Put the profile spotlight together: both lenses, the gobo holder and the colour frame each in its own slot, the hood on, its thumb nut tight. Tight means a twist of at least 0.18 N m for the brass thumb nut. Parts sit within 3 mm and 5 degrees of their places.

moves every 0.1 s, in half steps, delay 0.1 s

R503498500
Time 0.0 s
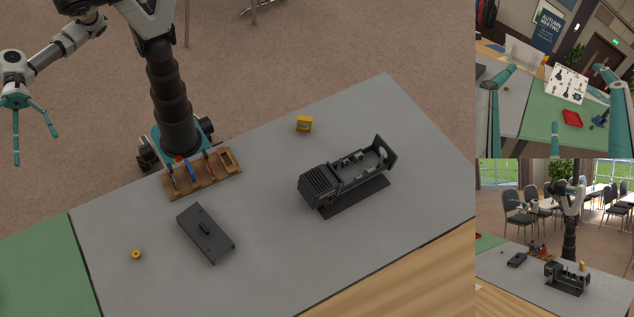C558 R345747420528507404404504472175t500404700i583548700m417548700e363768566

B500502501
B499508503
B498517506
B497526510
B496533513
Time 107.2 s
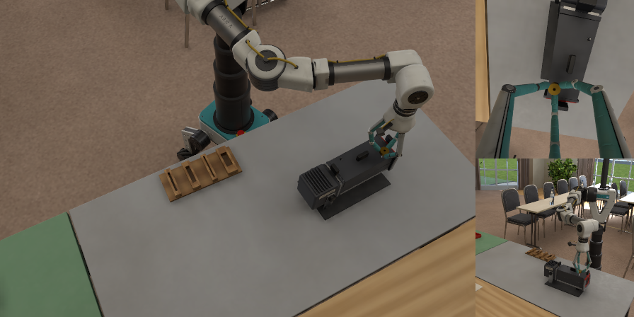C558 R604781431500600500485500599021t500482699i515508698m486508698e515713455

hold
hold
Rm507495498
hold
R497498503
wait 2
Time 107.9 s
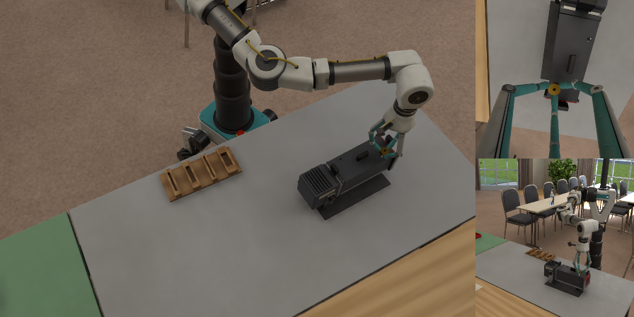C558 R604781431500600500485500599022t500482699i515508698m485508699e515713455

hold
R500496503
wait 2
R501496502
R503496500501502502500
R503498500
R501502502
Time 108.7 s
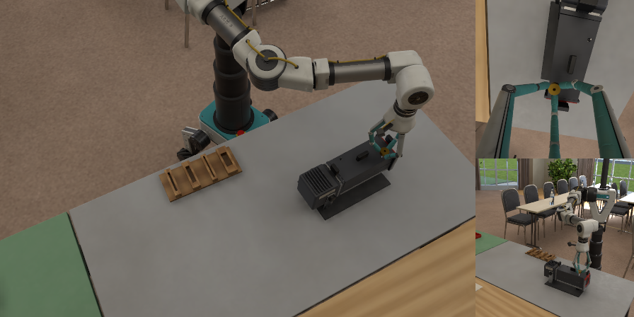C558 R605781430500600500485500599022t500482699i515508698m485508699e516712456

R498506501
R497508503
R500504503
R501502504
R498500504
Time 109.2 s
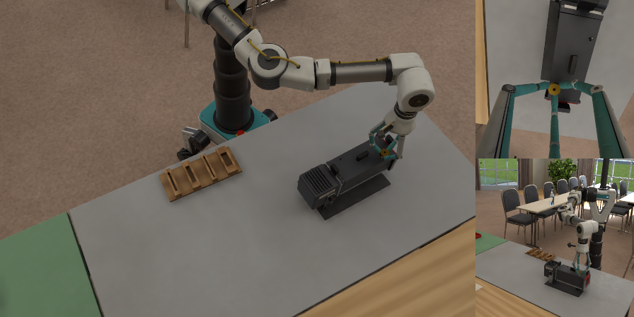C558 R605782430500600501486499599022t500482699i515508698m485508699e516713456

hold
hold
R498498501
hold
R500498503
hold
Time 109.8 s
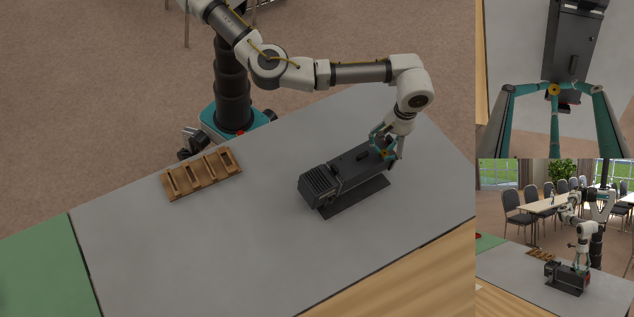C558 R605783430500600501486499599022t500482699i515508698m485508699e516713456

hold
R498500504
R498504504
R498506504
R500506503
R500504503
hold
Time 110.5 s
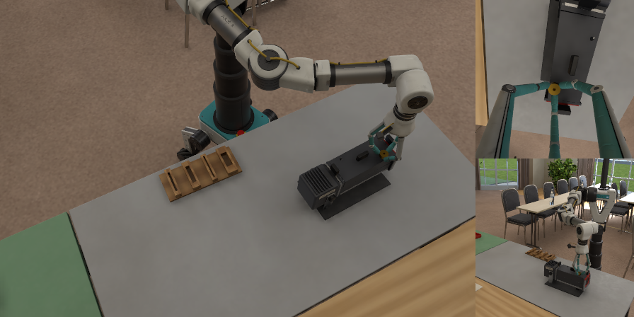C558 R605784430500600501486499599022t500482699i515508698m485508699e516714456

hold
Rt500506498i493493497m508495497
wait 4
R500500503
hold
R498502504
Rt500507498i491493497m509495497
Rt500508497i490492496m510494496
Rt500510497i488492496m512493496
Ri487491495m513492495
hold
hold
R500500503500514500500t500512496i485490494m515491494
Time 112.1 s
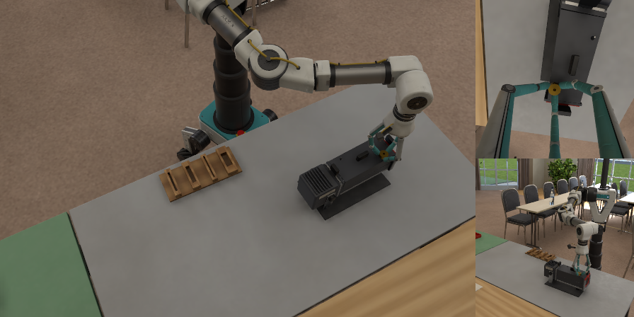C558 R605785430500600501486499599021t500483698i515508698m486508699e516714456

R500498503500534500500t500513496m515490494
R500498503500570500500i484489494e503500503
R500498503500602500500
R500498503500624500500t500508498i489493496m509493497
R498498501500634500500
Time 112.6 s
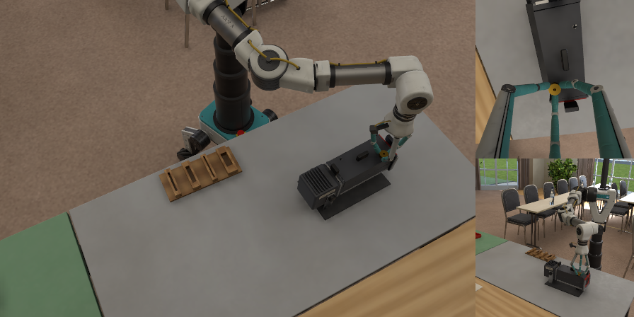C558 R605785430500600501537499593021t500483698i515508698m486508698e516715457

R498498501498636501500
R498498501498636501500t500510497i487493495m511491496
R498500501498636501500t500508497i489494496m509492496
R498498501500638500500e508510509
R497498503500638500500t500509497i487493495m510492496
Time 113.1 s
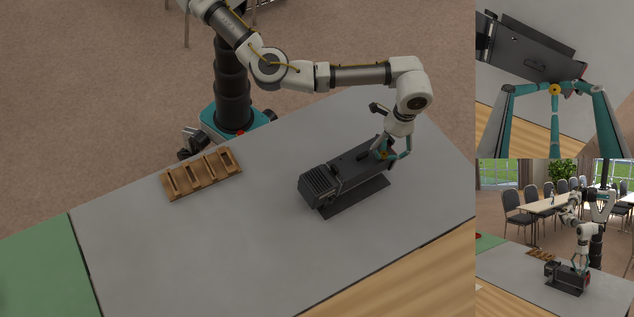C558 R605785430500600500598500521021t500482698i515508698m486508699e517718459

R497498503500636500500m511492496
R498498504500636500500t500510498i485492495m512491496
R498498504500636500500t500511497m513491495
R498498504500636500500
R498500504500636500500e512512514
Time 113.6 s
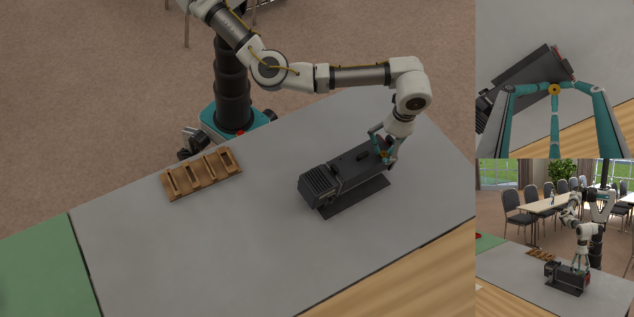C558 R605785429500600500571500430021t500482698i515508698m486508699e518722461

R498500504500638500500
R498498504501638502500t500513496i483491494m515490494
R498498504500636503500
R498500504498636501500
R498498504498636501500i484491494e510512518
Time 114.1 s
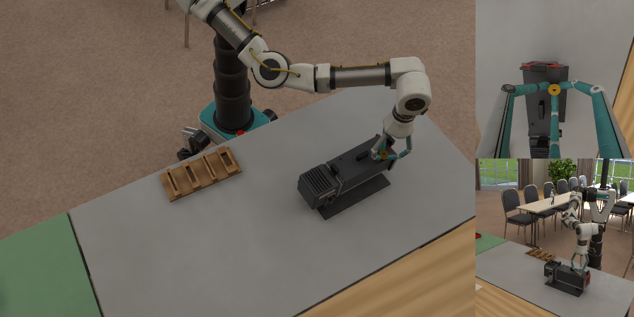C558 R604785430500600501480501402020t500482698i514508698m486508699e520725465

R500498506498636501500
R500498506500636500500
R500500506500638500500
R500500506498638501500
R501500504498630501500t500509497i488492495m511492495e516506521
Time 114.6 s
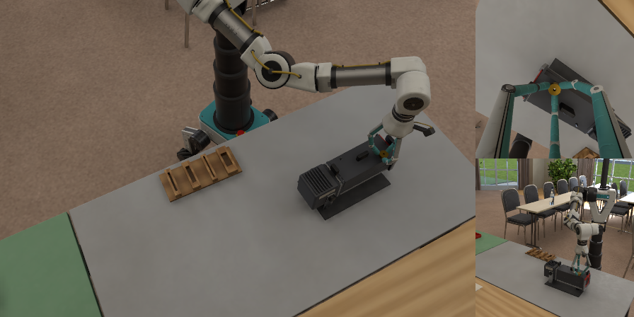C558 R604785430500600501407501463020t500483698i514508698m486508699e523729469

R501498504498594501500t500503499i496497499m504497499
R501498502498554501500t500499500i501500500m499500500
Rt500498500i501501500m499500500
Rt500498500i501501500m498501500
Rt500498500i501501500
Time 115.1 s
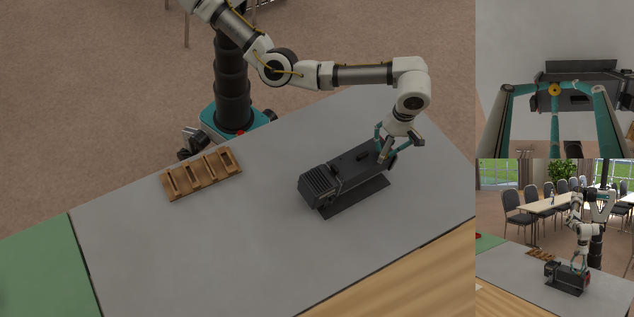C558 R605785430500600500400500505025t500481698i516509699m484510699e524729471

Ri501501500m499500500
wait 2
R498496504500456500500t500501500
R498496504502412499500
R500496503502378499500t500500501i501500500m498501500
R498496501502366499500t500498501i502501500
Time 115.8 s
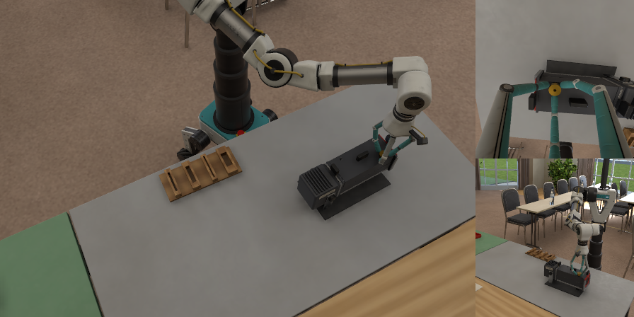C558 R605785430500600501403500476027t500480698i517510699m483510699e523728469

R500496503499362498500e486482475
R500496503499362498500t500498500m499501500
R498496504500362500500i501501500
R498498504502362499500m499501500
R498498504502362499500
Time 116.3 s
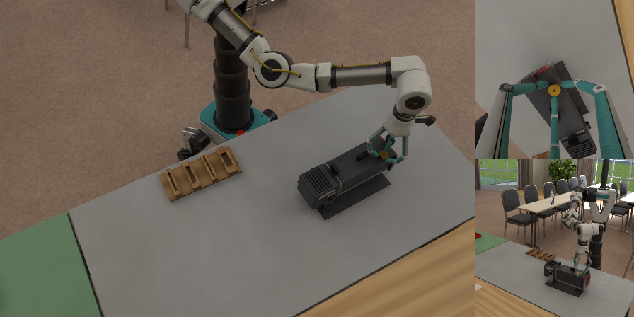C558 R605785430500600500467500405032t500477699i519511699m481511699e520725465

R500496503502362499500i501500500e491476481
R498496504500362500500
R498496501500362500500
R498498504500362500500
R500496503502362499500
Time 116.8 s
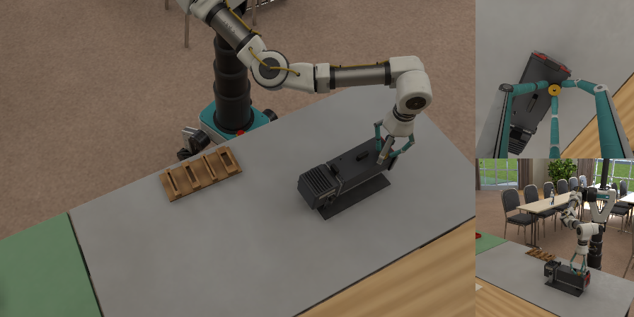C558 R605785430500600500562500422034t500477699i520512699m480512699e518722461

R498498504502362499500
R500498503500362500500e496476490
R498496504500362500500
R498498504500362500500i502497501
R495500510500362500500i505496502
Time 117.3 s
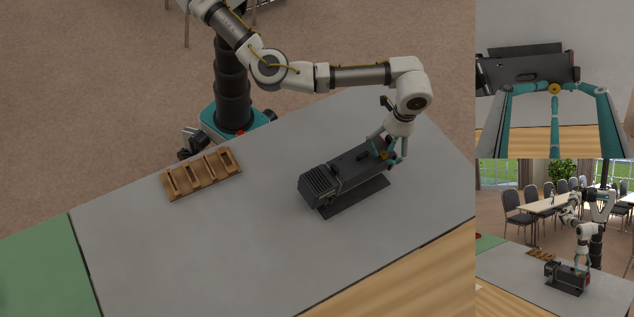C558 R605784429500600500600500509032t500477699i512518697m480512699e517718458

R497500505499362498500i505497501
R500496503500362500500i501499500
R500498503500362500500
R500496506500360500500
R498496504499362498500e501480492
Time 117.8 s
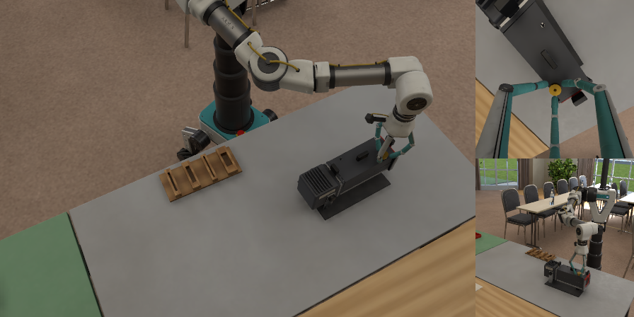C558 R605785430500600501546500589034t500477699i521511699m480512699e516715457

R500496503500362500500
R498496501500362500500
R500498503500362500500
R498498504502362499500t500502500i497499500m502499500
R495500507502362499500t500504501i495498500m506504501
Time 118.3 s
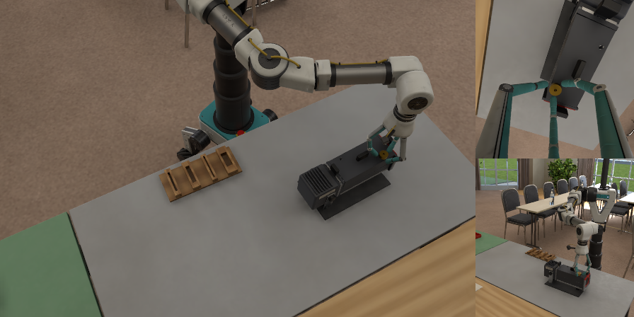C558 R605784429500600500450500587033t500477699i521511699m477503698e516712456

R495502510500368500500t500504500m506507501
R498496504499404498500t500504500i496498500m504499500
R500496503499456498500t500506500i496498500m504498500
R500496503500526500500t500501500i499500500m500501500e501494502
R498498504500582500500t500506498i492495497m508496497
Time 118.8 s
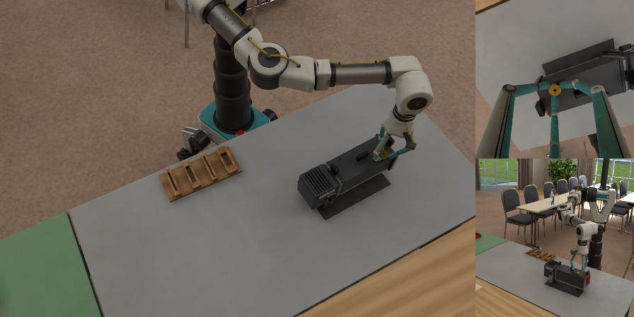C558 R605785430500600500407500536023t500483700i516509700m484509700e516711455

R498498504500618500500t500512495i483490493m517490493
R498498504500634500500t500517493i476488490m523485490
R500496503498638501500t500516494i476490490m521485491
R501496504498638501500
R501496504498638501500i477491491e509508511
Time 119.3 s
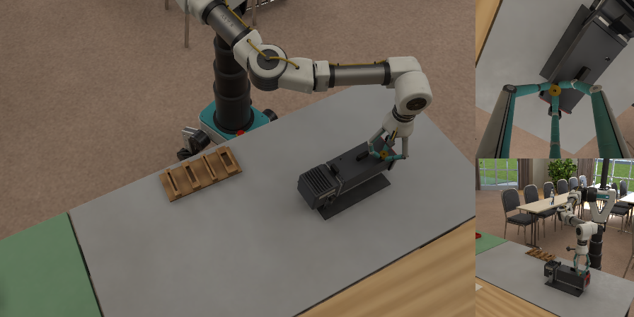C558 R605785430500600500465500594020t500485698i515507699m486510699e516713456

R501498504500640500500t500513496i478493492m517485492
R500496503500640500500t500515495i476492491m520484491
R500496503500640500500
R500496503500640500500i476492491
R501496504500640500500
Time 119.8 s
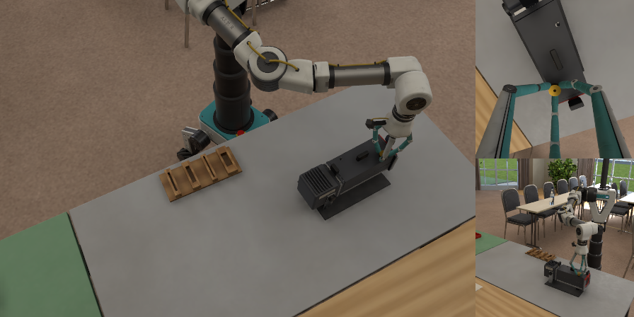C558 R604785430500600501561500579020t500484698i515507699m486509699e516717457

R501496502498638501500e511508512
R501496502498638501500
R501496502498638501500i476493491
R501496502500640500500
R500496500500640500500
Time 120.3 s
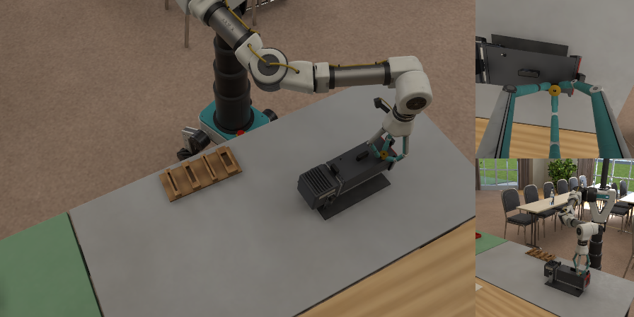C558 R605785430500600500600500492020t500484698i514507699m485508699e517720459

R500498500500640500500e509510513
R500496500498640501500
R498496501498640501500
R498496501498640501500
R498496501498640501500
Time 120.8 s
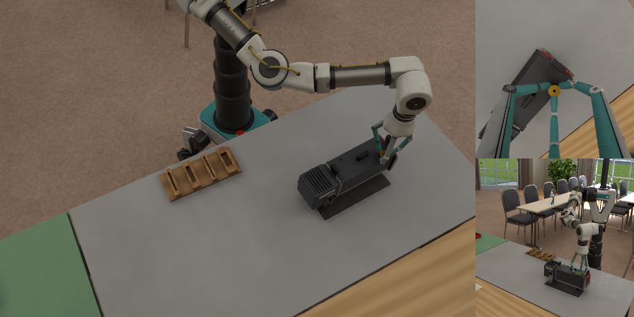C558 R605785430500600501546501411020t500484698i513508699m484508699e519723462

R498498501498638501500
R497498503500638500500e510512515
R497496503500638500500
R497496503500640500500t500512496i481495493m520489492
R497498503498640501500t500514495i479494492m522488491
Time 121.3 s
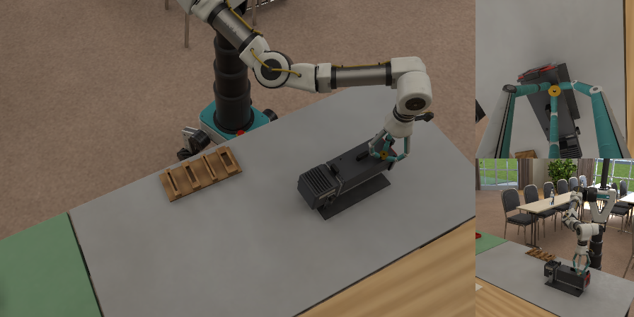C558 R605785430500600501450501414020t500484698i513508699m484508699e521726466

R497498505498640501500t500515495i478493491m523487490
R497496505498638501500m524487490e517508522
R497498505498632501500t500511496i483494494m518490493
R497498505500596500500t500504499i494498498m506497498
R500496506500554500500t500499500i500501500m499500500
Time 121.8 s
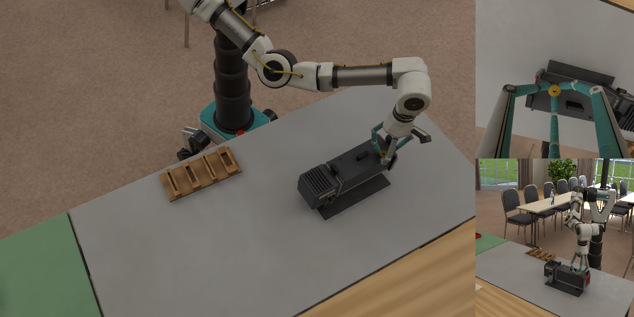C558 R605785429500600500400500494020t500484698i513508699m484508699e524729471

R500496506500522500500t500499500i501501500m499500500
Rt500498500i501502500m498500500
Rt500498500i501502500m498501500
Rt500497500i502502500m497501500
Rt500498500
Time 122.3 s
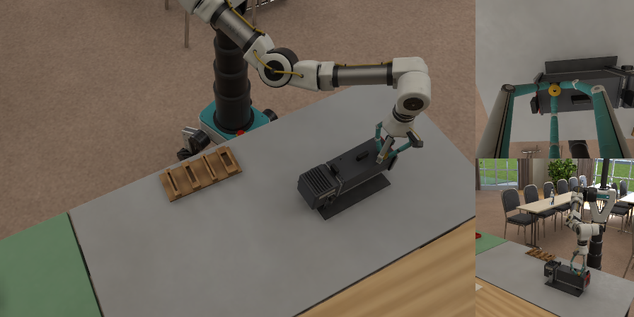C558 R605785430500600501401500510027t500481699i516510699m482509699e524730471

hold
R500498503500476500500t500499500i502501500m500501500
R500498503500434500500t500498500
R497498503500394500500t500498501i502500500m500501500e490484480
R497496503500372500500
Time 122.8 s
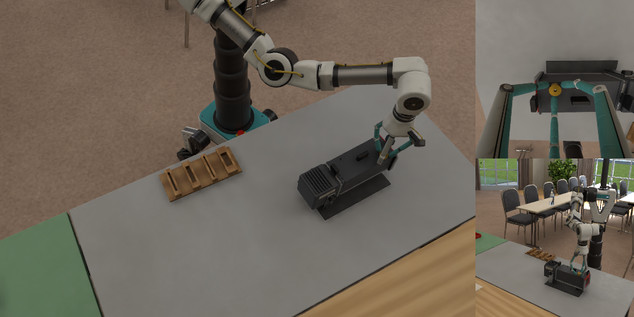C558 R605785430500600501401500489032t500478699i519512699m480511699e524729470

R497496503500364500500
R500496503500362497500
R500496503500362497500
R497498503502362499500e487480476
R498498504500362500500
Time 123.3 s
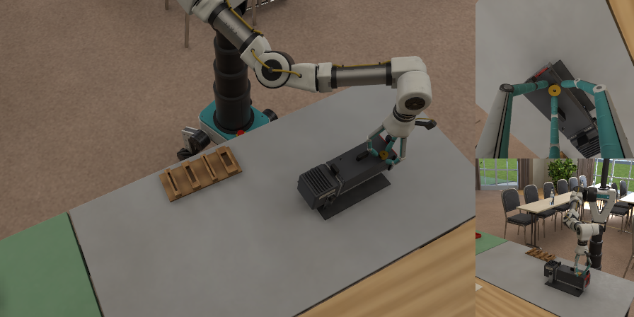C558 R605785430500600500454500411033t500477700i520511699m480511699e521726465

R500498503500364500500
R501496504500362500500
R498496504502362499500
R497498503502362499500
R497498503502362499500e494476484
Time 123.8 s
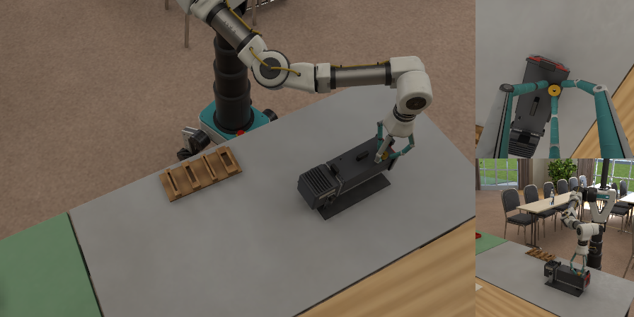C558 R605785430500600500549500413033t500477700i520511699m480511699e518723462

R500496503500362500500
R500496503500362500500
R498496504500362500500
R498498504502362499500
R498500507500362500500
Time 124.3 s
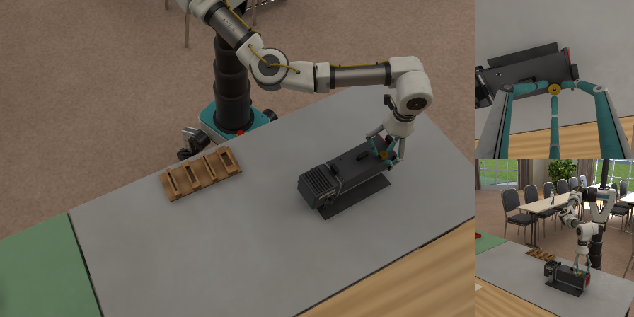C558 R605785429500600500600500494033t500477700i515518699m480511699e517718459

R495502510500362500500i507495502
R497498505499360498500i505498501e498482491
R498496501500362500500i501499500
R500496503500362500500
R498498504500362500500
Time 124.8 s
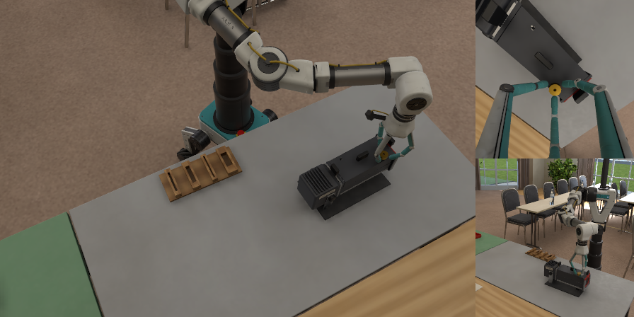C558 R605785430500600500559500581033t500477700i520511700m480511699e516715457

R500496506502362499500
R500496503500362497500
R500498503499362498500e500484494
R500498503499362498500
R498498504500362500500t500506500i496498500m505500500
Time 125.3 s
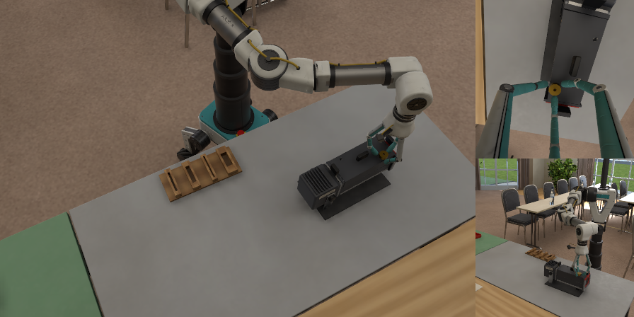C558 R605785429500600500464500593033t500477700i520511699m478507699e516712456

R495500507500360500500
R494502511500384500500t500506500i496498500m507508502
R497496503499428498500t500501500i496498500m500501500
R500498503500490500500i496498500m499501500
R500498503500554500500t500504499i497498499m505498499
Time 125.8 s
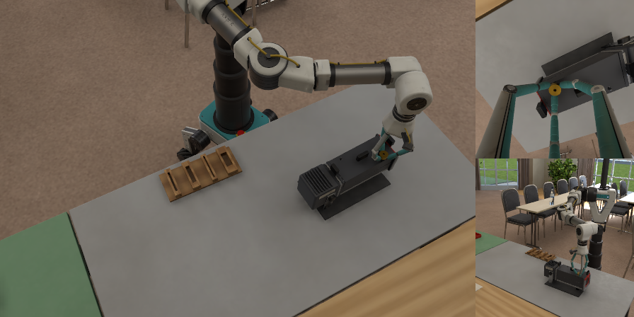C558 R605785430500600501408500540024t500482700i516509700m483509700e515711455

R498498504500600500500t500511496i490493496m515493495e505504503
R498498504498624501500t500512496i488493495m515492495
R497498503498632501500t500513496i484492494m514491495
R497496503501634502500t500514495i482491493m516490494
R498496504500636500500t500516495i480490492m518489493
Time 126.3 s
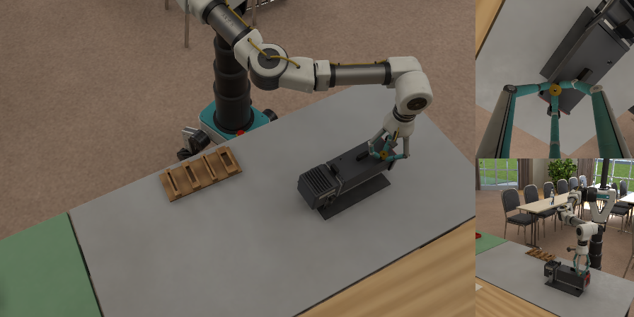C558 R605785430500600500459500591020t500484699i516508699m486509699e516713456

R498498504501636502500t500518494i477490491m518485492
R500498506500636503500t500518494i476491491m520483491e509508511
R500498506498636501500t500515495i479494492m516484492
R500496506498636501500t500513496i482496494m514486494
R501498504498634501500m513486494
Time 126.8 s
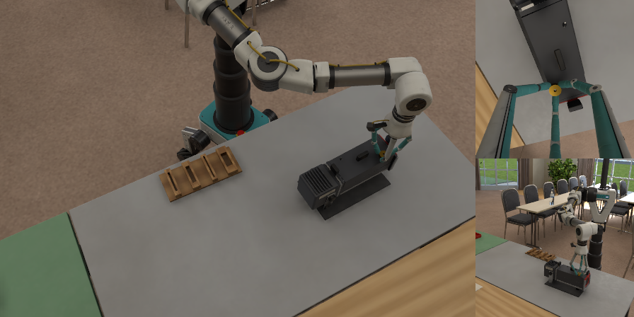C558 R604785430500600500553500585020t500484699i515506699m486509699e516716457

R501498504500634500500t500515495i480495493m515485493
R501498504500634500500t500517495i479493492m518485492e512508511
R500498503500636500500t500518493i477490490m521485490
R501498502500636500500t500518494i479488491m523488490
R501498502500636500500
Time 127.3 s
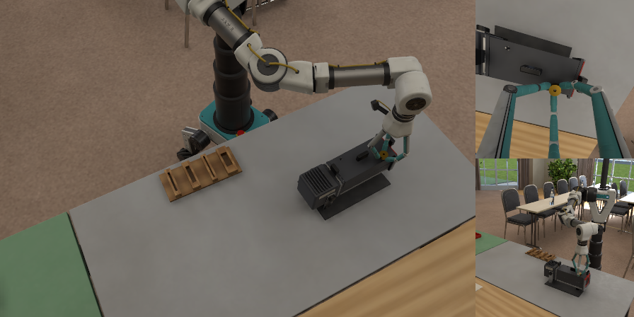C558 R604785430500600501600500504020t500484699i514509699m484506699e517719459

R501498502500636500500
R503498503498636501500i476492491m521485491
R501496504498636501500e513510512
R501498504498634501500
R500498503500634500500i479488491m523488491
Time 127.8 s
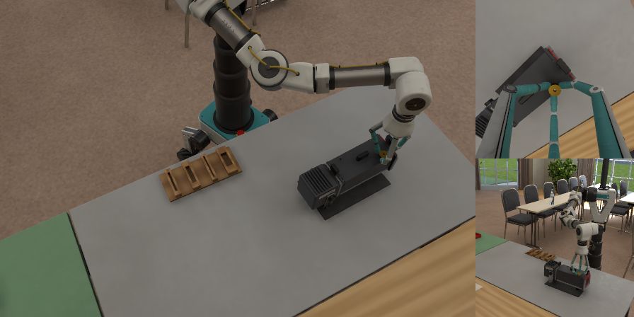C558 R605785430500600501559501419020t500484699i513509699m484506699e518722461

R498498501500634500500t500515495i483489493m521491492
R498498501500636500500t500513496i485490494m519493493
R500498503498636501500i486492494m517493494
R500498503498636501500t500513496e513508518
R500498503498634501500t500515495i483491493m519491492
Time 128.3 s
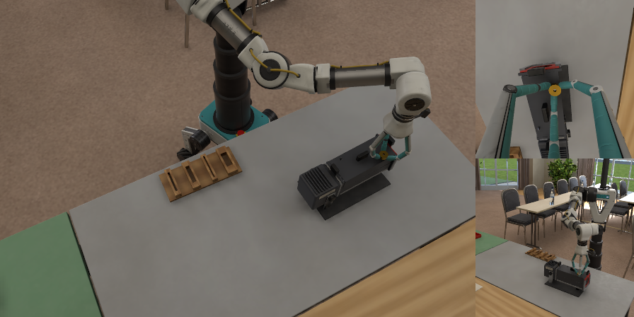C558 R605785430500600501466501406020t500484699i515508699m485507699e521726465

R498498501498634501500t500513496i484491494m518491493
R498498501500634500500
R498498501498636501500t500512496i485491494m516492494
R498498501498614501500t500506498i492496497m508496497
R498498501498574501500t500501500i500501500m501500500
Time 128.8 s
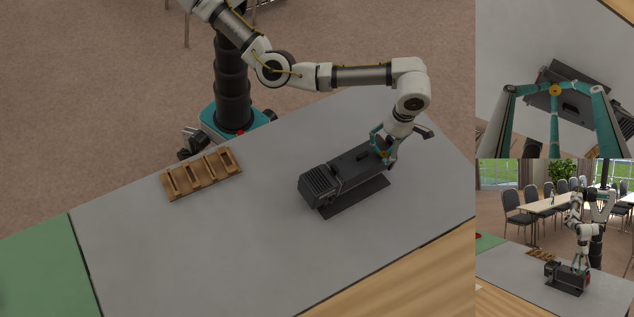C558 R605785430500600501403500475020t500484699i515508699m485507699e523729470

Rt500499500i501501500m499500500
R497498503500512500500t500498500i501501500m499500500
Rt500498500i502501500m499500500
Rt500498500m498501500
Rt500496500i503502500m496503500
